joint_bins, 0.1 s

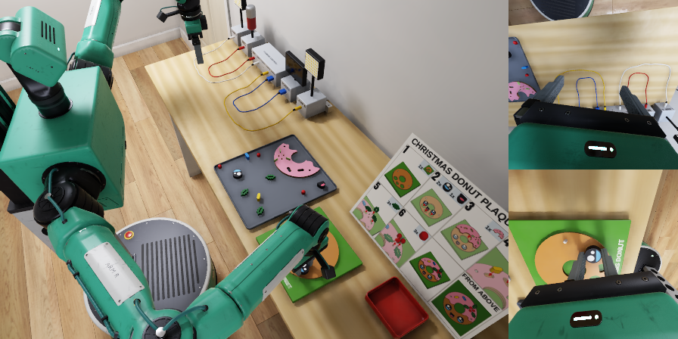R joints 102 61 -112 100 -86 78 102, 582 -389 37, 0 -1 -100, -90 -43 0, 31. L joints 147 69 -123 122 116 -98 49, 421 353 260, 0 0 -100, 0 100 0, 110. Torso joints 563. Base. Camera 425 -756 925, 9 63 -77, 98 -20 -6

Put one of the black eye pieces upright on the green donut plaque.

127 128 128 128 128 127 128 46 128 128 128 128 128 128 128 255 128 128 128 128
